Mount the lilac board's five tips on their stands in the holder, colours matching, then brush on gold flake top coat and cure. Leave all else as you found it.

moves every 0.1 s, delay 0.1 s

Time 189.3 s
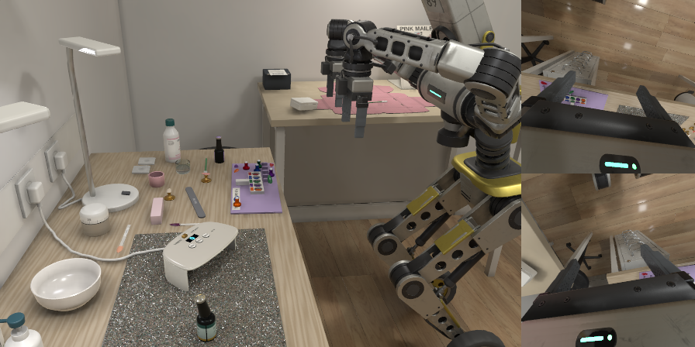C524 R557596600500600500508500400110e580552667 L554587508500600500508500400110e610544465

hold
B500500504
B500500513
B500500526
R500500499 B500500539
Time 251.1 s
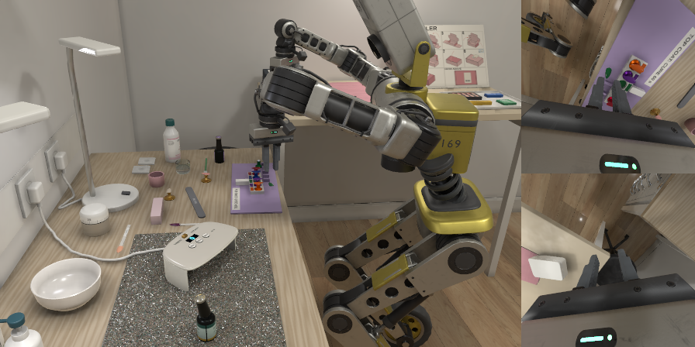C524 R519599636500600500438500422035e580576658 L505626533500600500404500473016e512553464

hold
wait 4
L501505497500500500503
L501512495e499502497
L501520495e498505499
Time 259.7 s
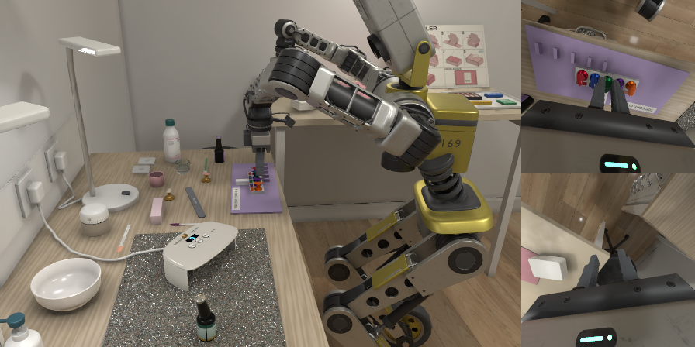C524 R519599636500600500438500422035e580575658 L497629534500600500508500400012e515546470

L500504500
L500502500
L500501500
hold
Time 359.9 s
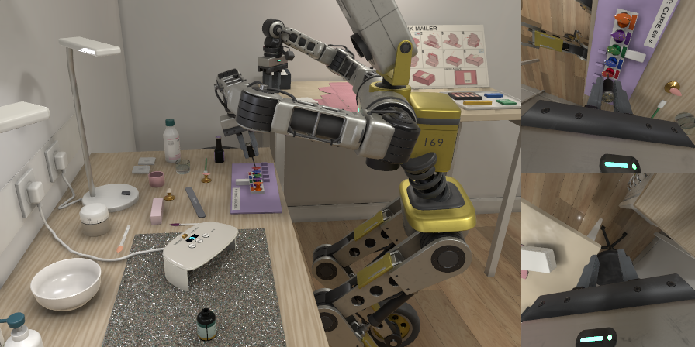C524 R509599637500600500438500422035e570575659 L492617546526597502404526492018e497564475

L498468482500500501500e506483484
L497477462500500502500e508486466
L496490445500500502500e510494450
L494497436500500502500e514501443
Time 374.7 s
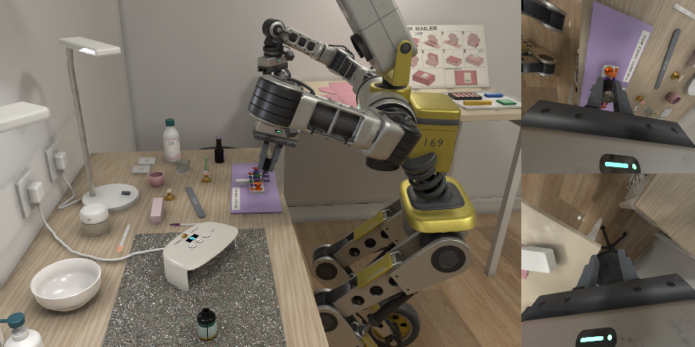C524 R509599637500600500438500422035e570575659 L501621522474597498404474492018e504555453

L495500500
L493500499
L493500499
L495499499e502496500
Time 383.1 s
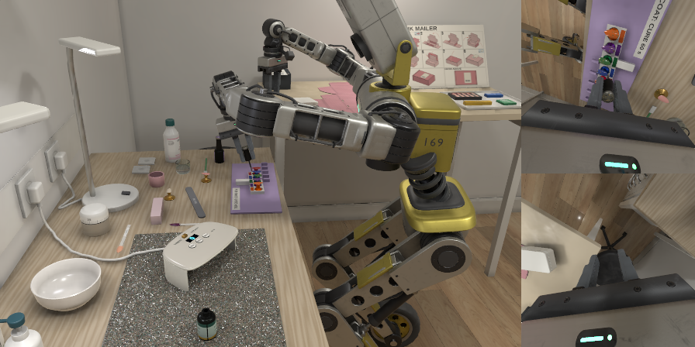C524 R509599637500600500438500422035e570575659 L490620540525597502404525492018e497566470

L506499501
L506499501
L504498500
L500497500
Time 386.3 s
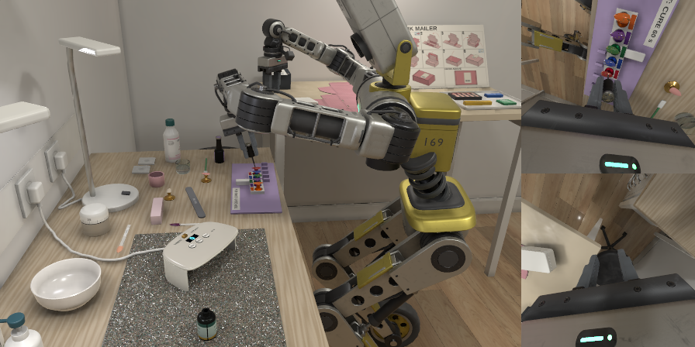C524 R509599637500600500438500422035e570575659 L492620546526597502404526492018e497565476

L491501499
L494503499
L499504500
L503502501
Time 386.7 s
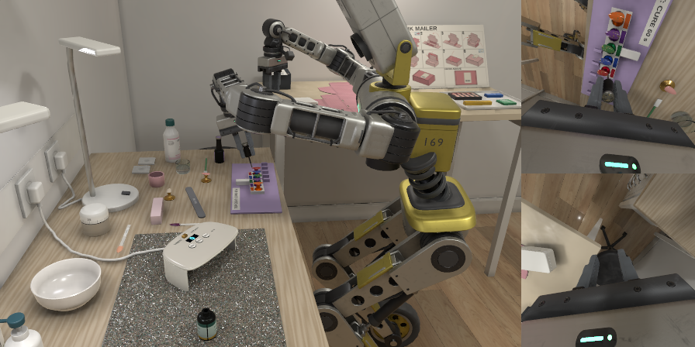C524 R509599637500600500438500422035e570575659 L489620546526597502404526492018e497566476

L505500501
L507499501
L506500500
L504500500
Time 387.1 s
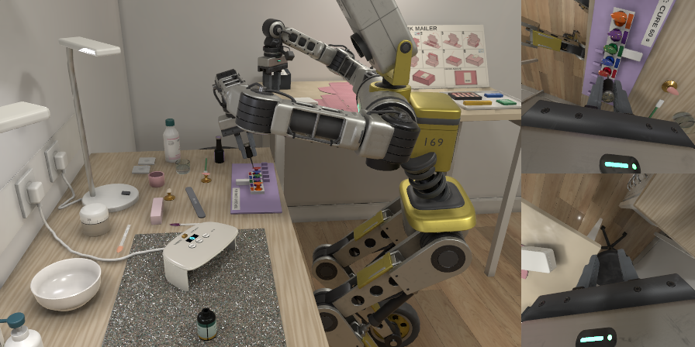C524 R509599637500600500438500422035e570575659 L491620546525597502404525492018e497566476

hold
hold
hold
hold
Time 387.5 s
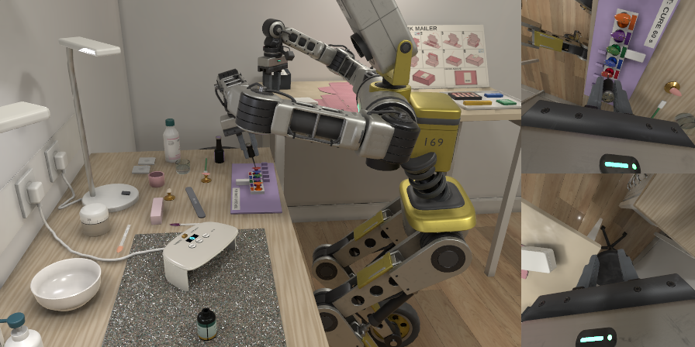C524 R509599637500600500438500422035e570575659 L492620546526597502404526492018e497566476

L501497502500500503500e502492501
L501494505500500506500
L503492509499500511500
L504493511499500514500
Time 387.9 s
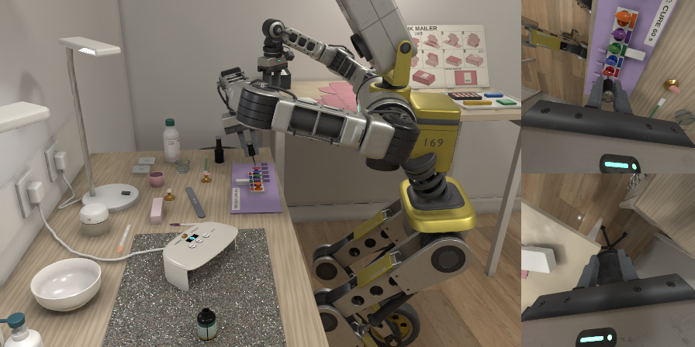C524 R509599637500600500438500422035e570576659 L492619547520598502402520492018e498562477

L504494511499500514500
L503495509499500512500
L501497505499500507500
hold
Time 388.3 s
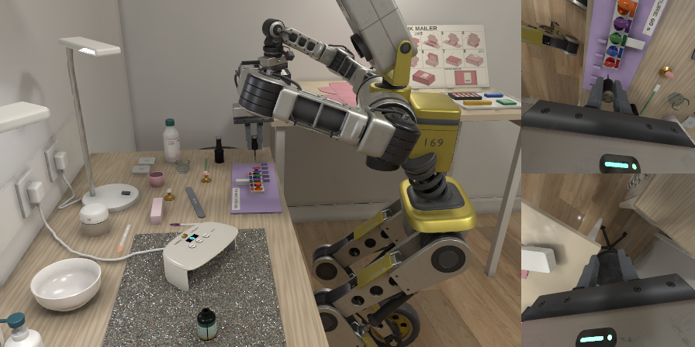C524 R509599637500600500438500422035e570575659 L494616552500600500400500492018e499557480

hold
hold
hold
hold
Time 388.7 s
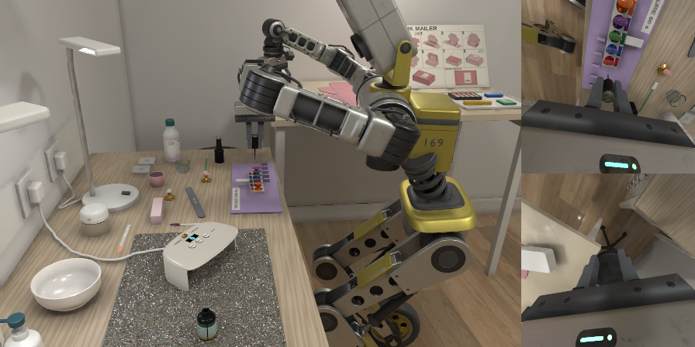C524 R509599637500600500438500422035e570575659 L494616552500600500400500492018e499557480

hold
L502501497500500502500
L504502493500500505500
L507504488499500508500
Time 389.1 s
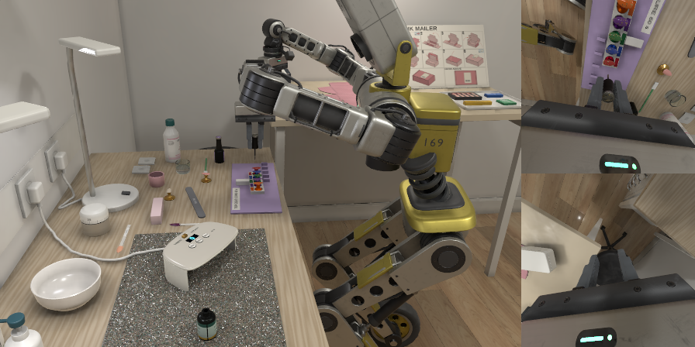C524 R509599637500600500438500422035e570575659 L495616551498600500400498492018e500556479

L509505484499500510500
L510505482499500512500e506486488
L510505482499500512500
L508504486499500509500
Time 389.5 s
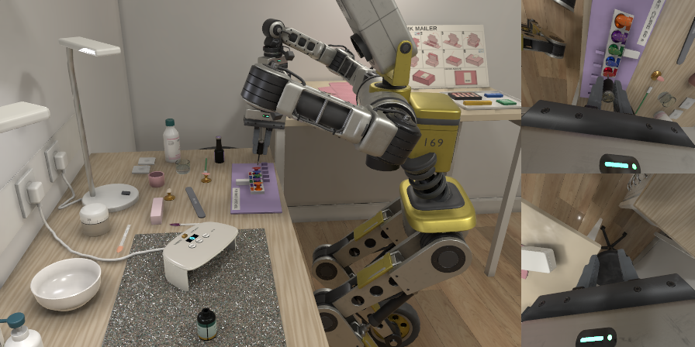C524 R509599637500600500438500422035e570575659 L498618544482598499402482492018e502551474

L505503491499500505500
L502504496499500503500
L500505498
L497503499
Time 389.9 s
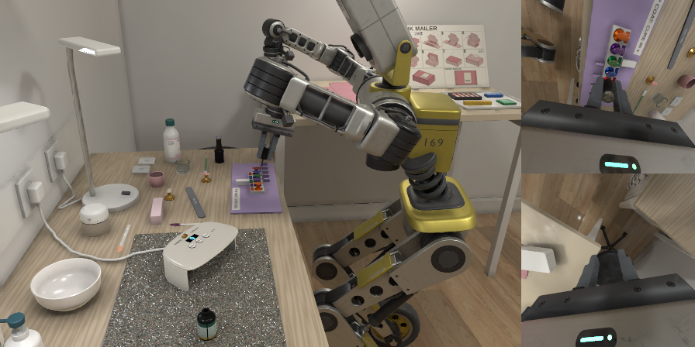C524 R509599637500600500438500422035e570575659 L500620541474596498404474492018e502550473

L494501499
L492501499
L491500499
L494499499
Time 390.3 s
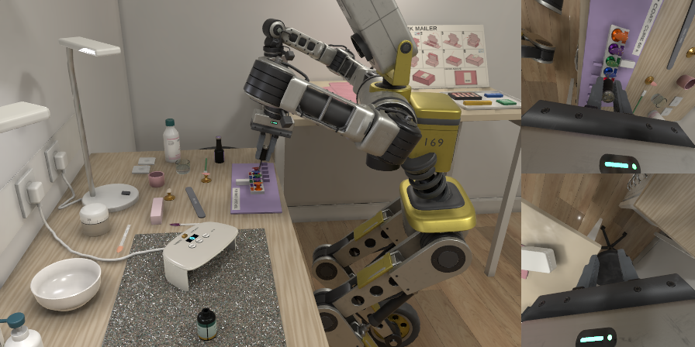C524 R509599637500600500438500422035e570575659 L498620540475597498404474493018e502551472

L499498500
L506498501
L511500501
L507503501
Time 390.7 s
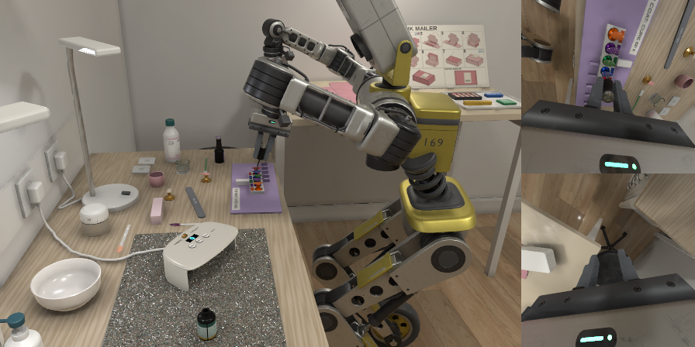C524 R509599637500600500438500422035e570575659 L500620540474596498404474492018e502550473

L501504501
L497502500
L494500499
L492501499
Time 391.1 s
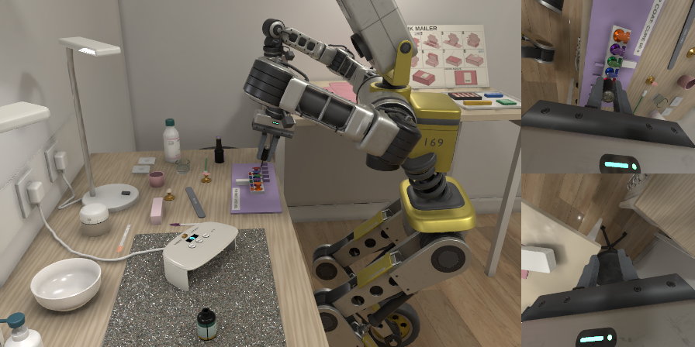C524 R509599637500600500438500422035e570575659 L499620540474597498404474492018e502551472

L492501499
L493501499
hold
hold
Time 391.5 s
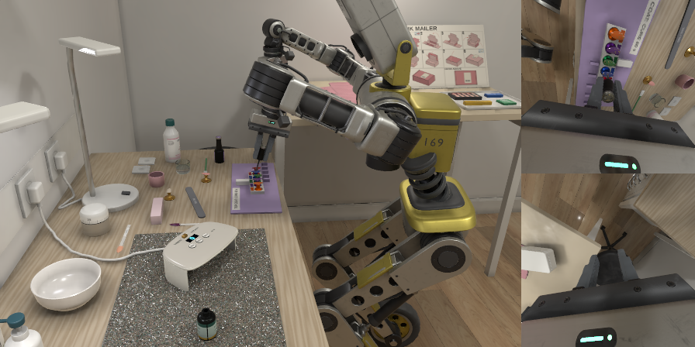C524 R509599637500600500438500422035e570575659 L497620540474597498404474492018e502551472

hold
L499498502500500497500
L498494504501500493500
L497492508501500489500
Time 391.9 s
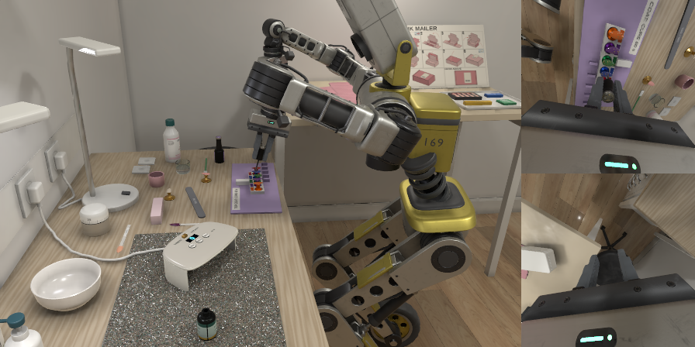C524 R509599637500600500438500422035e570575659 L497619541477597498403477492018e501552472

L495493511502500486500
L495495510502500486500e497506505
L496495508501500488500e498504506
Le498504504
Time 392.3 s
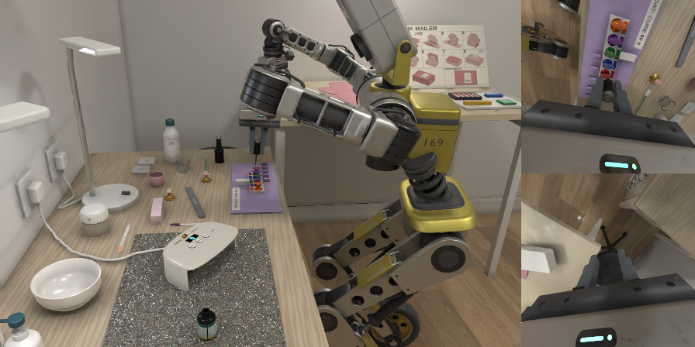C524 R509599637500600500438500422035e570575659 L495617545496600500400496492018e500555474

L500499502
L500500500500500500500
hold
hold
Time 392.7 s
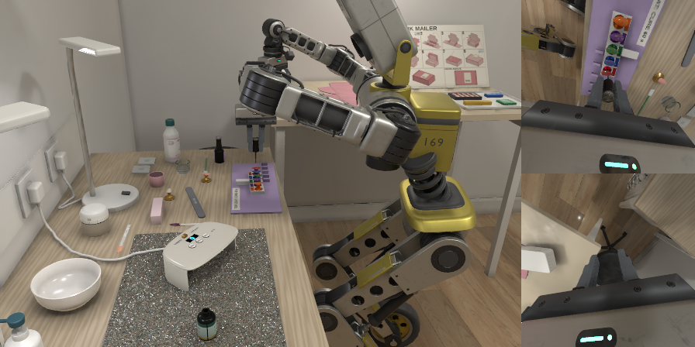C524 R509599637500600500438500422035e570575659 L495616546500600500400500492018e500555474

hold
hold
L500494500
L500487498
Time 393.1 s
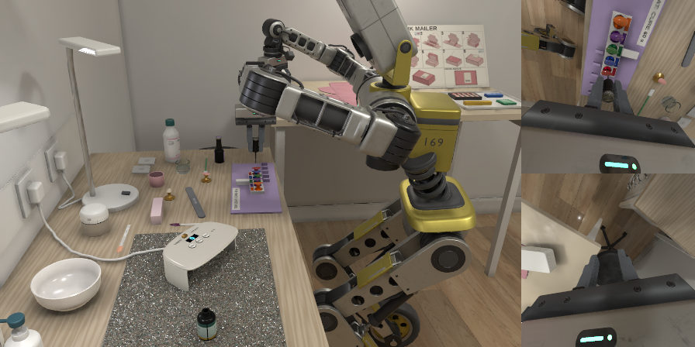C524 R509599637500600500438500422035e570575659 L495616546500600500400500492018e500555474

L499481487
L497480472
L495487455e509496457
L494495443e513501447
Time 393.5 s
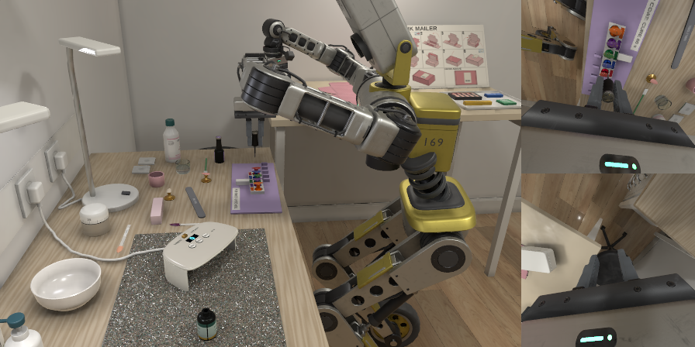C524 R509599637500600500438500422035e570575659 L493608534500600500400500492018e502553463

L493500437e517507443
L493500436e521510444
L493500436e525512447
L494500437e529514450
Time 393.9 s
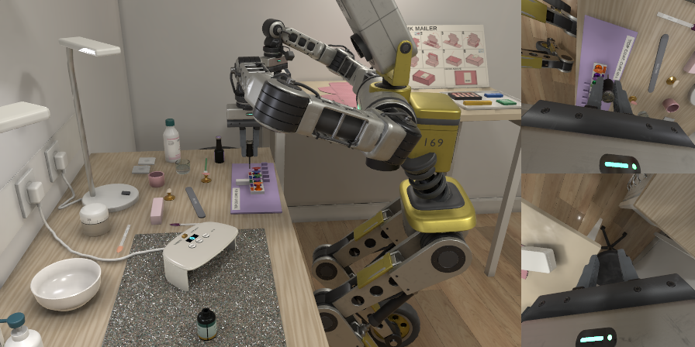C524 R509599637500600499438500422035e570575659 L490608510500600500400500492018e511557438

L494500436e531517455
L493500436e533517460
L493500436e535515465
L492500436
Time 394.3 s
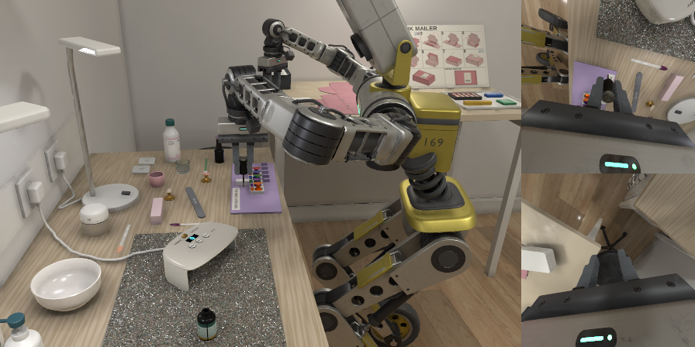C524 R509599637500600500438500422035e570575659 L487608483500600500400500492018e526564419

L493500437
L493500437
L492500436
L492500436
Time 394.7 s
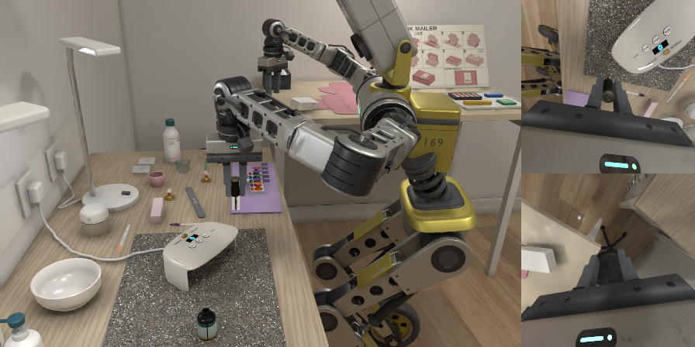C524 R509599637500600500438500422035e570575659 L483608452500600501400500492018e539572410

L493500436
L493500436
L492500436
L492499436
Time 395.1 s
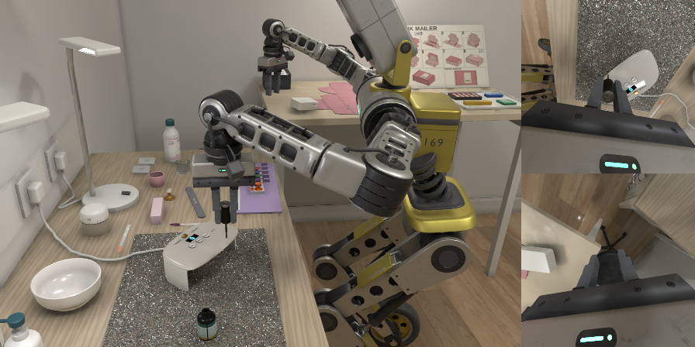C524 R509599637500600500438500422035e570575659 L481608428500600501400500492018e546576406

L492499436
L492500437
L493502444e491494503
L494504455e492491504
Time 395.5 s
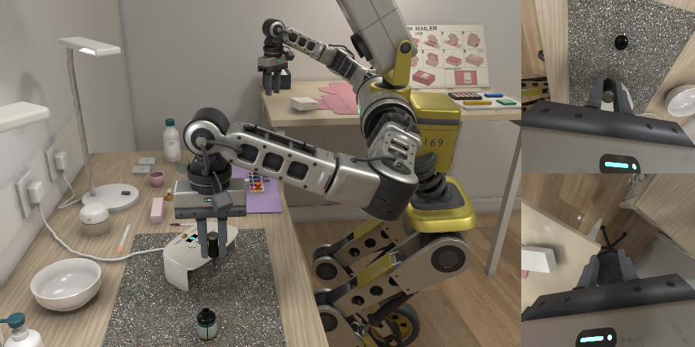C524 R509599637500600500438500422035e570575659 L477609398500600501400501492018e545576407

L495508473e494496502
L497510490
L498507498
L499502500
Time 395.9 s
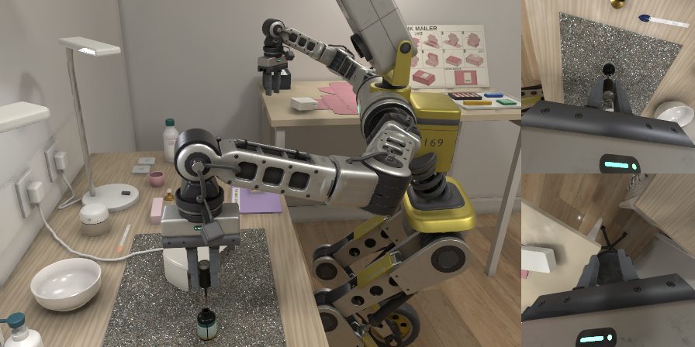C524 R509599637500600500438500422035e570575659 L476612391500600500400500492018e544575407

hold
hold
hold
hold
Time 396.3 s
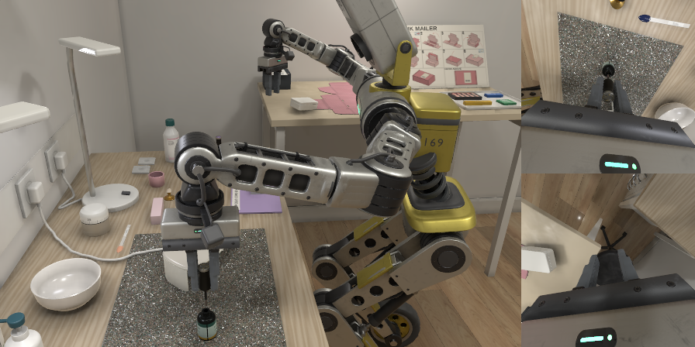C524 R509599637500600500438500422035e570575659 L476612391500600500400500492018e544575407

hold
L499502500
L498505500
L499507500
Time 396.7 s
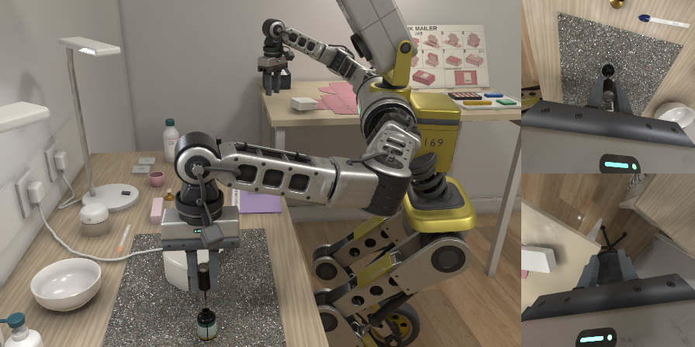C524 R509599637500600500438500422035e570575659 L476613391500600500400500492018e544575407

L500507500
L500506500
L500504500
hold
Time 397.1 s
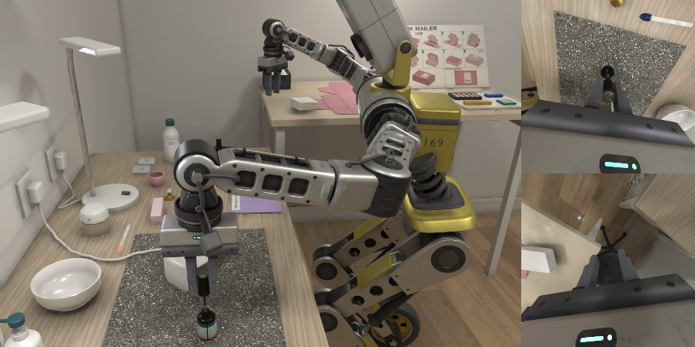C524 R509599637500600500438500422035e570575659 L476615391500600500400500492018e544576407

hold
L500500500
L500496500
L500492500
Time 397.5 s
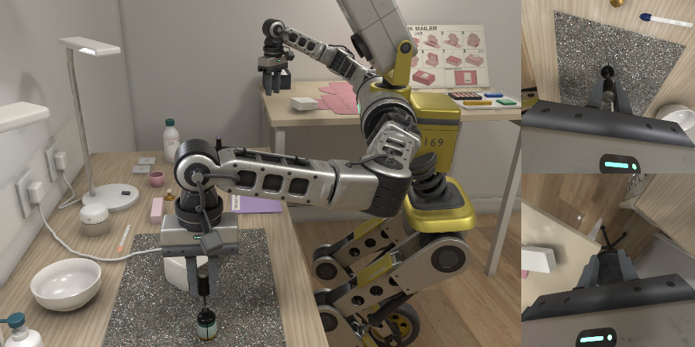C524 R509599637500600500438500422035e570576659 L476615391500600500400500492018e544576407

L500491500
L500494500
hold
hold
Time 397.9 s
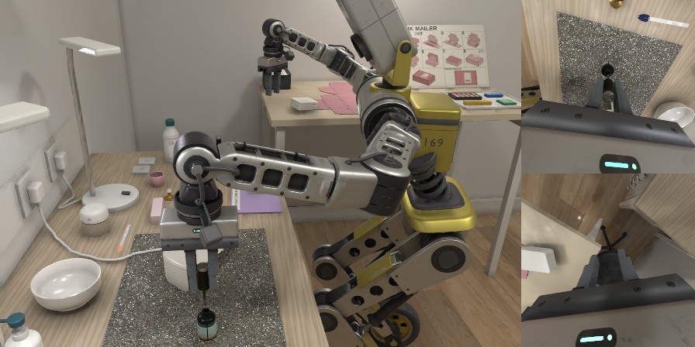C524 R509599637500600500438500422035e570575659 L476612391500600500400500492018e544575407

hold
hold
hold
hold
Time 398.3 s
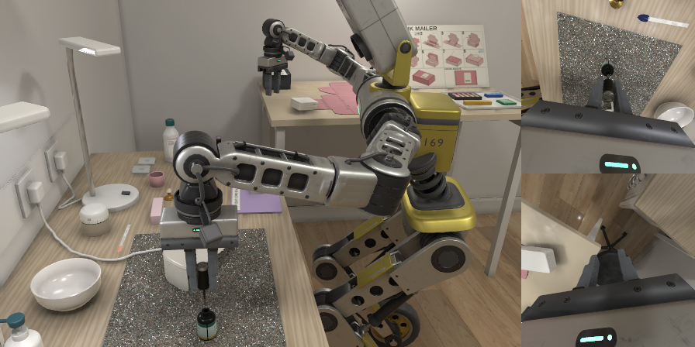C524 R509599637500600500438500422035e570575659 L476612391500600500400500492018e544575407

L500504500
L500507500
L500508500
L500506500
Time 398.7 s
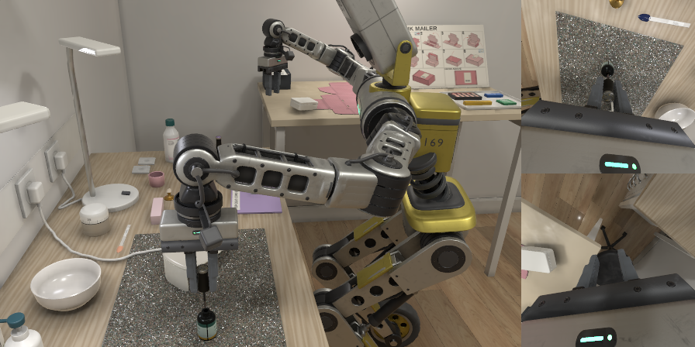C524 R509599637500600500438500422035e570575659 L476614391500600500400500492018e544576407

L500505500
L500504500
L500504500
hold
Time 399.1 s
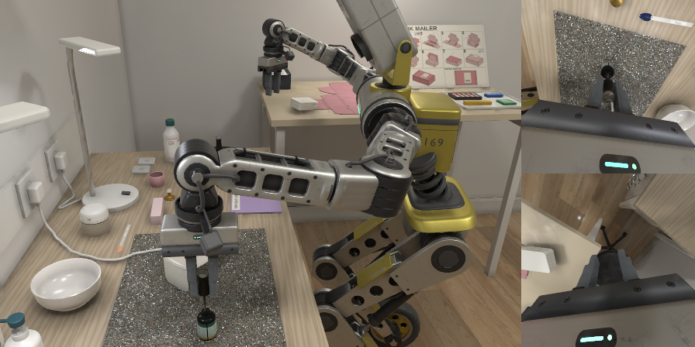C524 R509599637500600500438500422035e570575659 L476615391500600500400500492018e544576407

hold
hold
L500504500
L500510500
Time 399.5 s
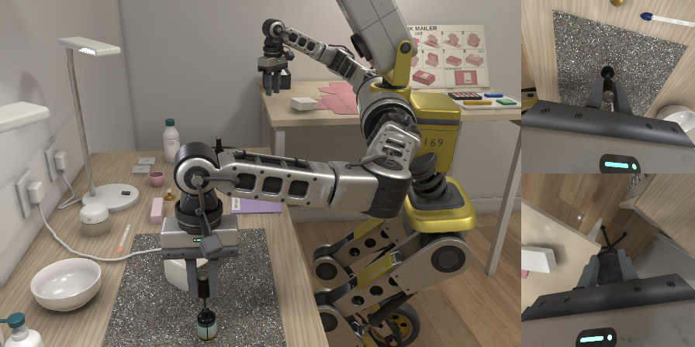C524 R509599637500600500438500422035e570575659 L476616391500600500400500492018e544576407

L501515500500500499500
L500517500502500499500
L500513500506500497500
L500506499509500495500
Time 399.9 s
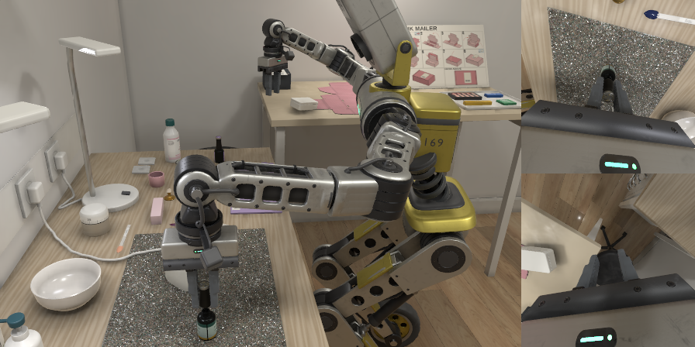C524 R509599637500600500438500422035e570575659 L476623391501600502400502492018e544577407

L499502499511500494500
L499502499511500493500
L500503500509500495500
L500503501506500497500
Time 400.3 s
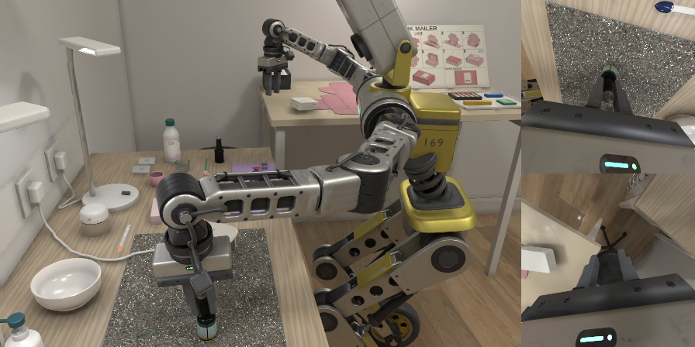C524 R509599637500600500438500422035e570575659 L475624391511598518401512493018e534576412

L500502500
hold
hold
hold
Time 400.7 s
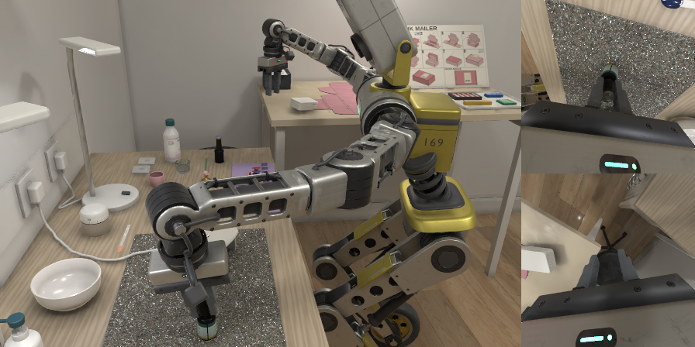C524 R509599637500600500438500422035e570575659 L476624391512597522401514494018e532576413

hold
hold
L500501500500500500519
hold
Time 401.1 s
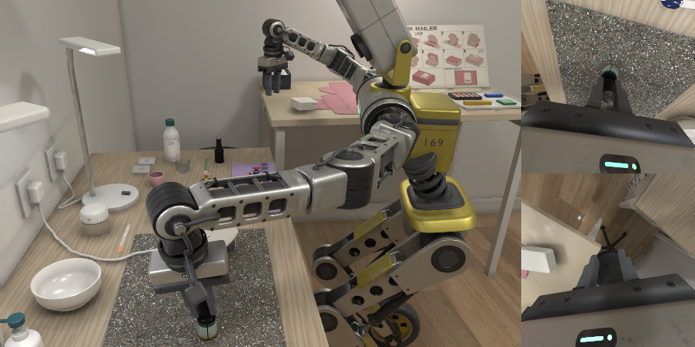C524 R509599637500600500438500422035e570575659 L476624391513597522401514494030e532576413

hold
hold
hold
hold
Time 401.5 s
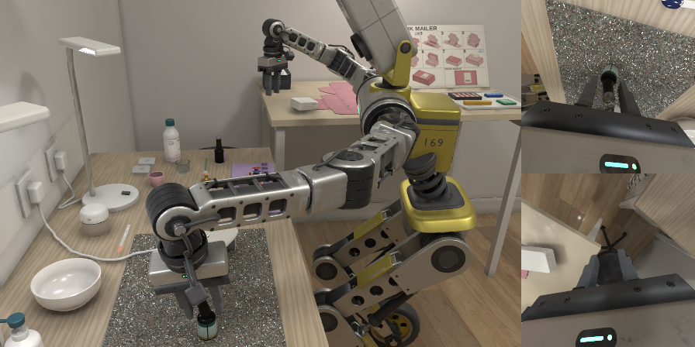C524 R509599637500600500438500422035e570575659 L476625391513597522401514494037e532576413

L499494498499500500494
L498485497497500501500
L497473495494500504500
L497467497492501505500
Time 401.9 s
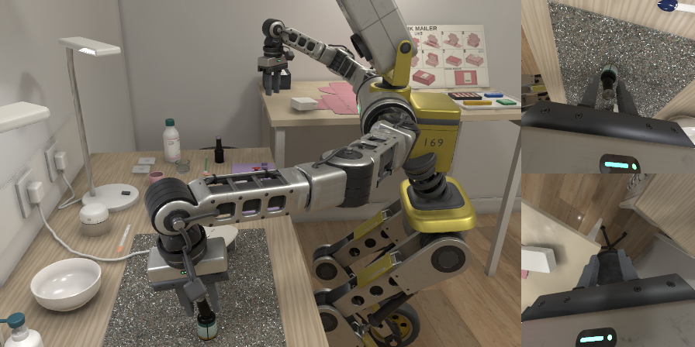C524 R509599637500600500438500422035e570575659 L475620390511598518401513493031e533574412

L497475516495506502500e509491496
L498489539498513499500e509496495
L499498551500516498500e508501496
L500501554501517497500e502502499
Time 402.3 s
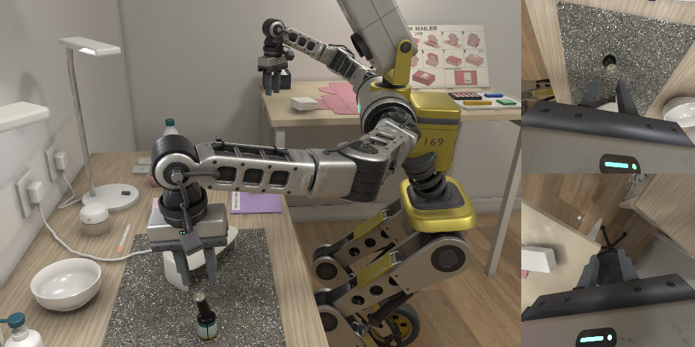C524 R509599637500600500438500422035e570575659 L474612400510599511401510505031e537572410

L500502554502517496500e496500502
L500502554503517496500e493498504
L500502555504517497500e488496506
L500502555504517497500
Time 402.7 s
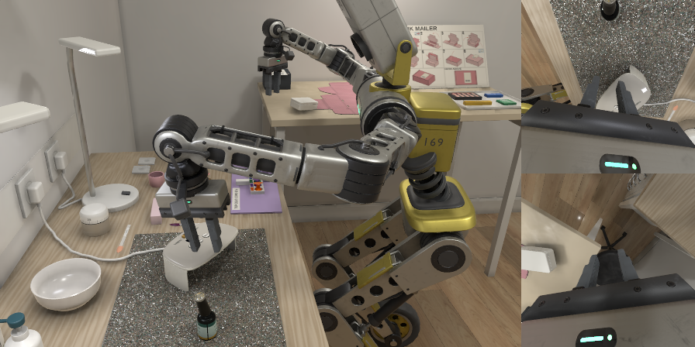C524 R509599637500600500438500422035e570575659 L474612423518598509406514530031e535571412

L500502554503516496500
L500502554503516496500
L500502554504517496500
L500501554505517497500e478494517
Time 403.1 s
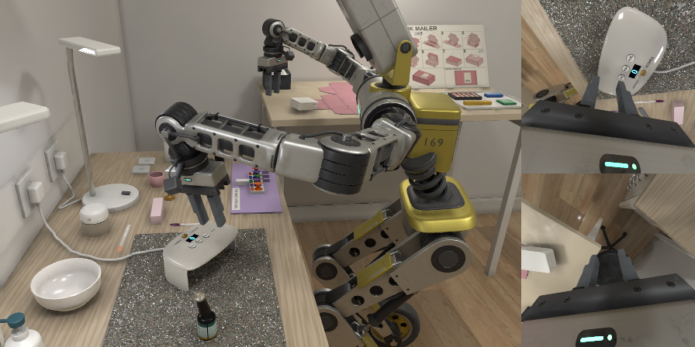C524 R509599637500600500438500422035e570575659 L475613447525596508417517553031e526570417

L499501554505516497500e477492520
L500501554505516497500e474493524
L500502554505516496500e475495526
L500502554505516496500
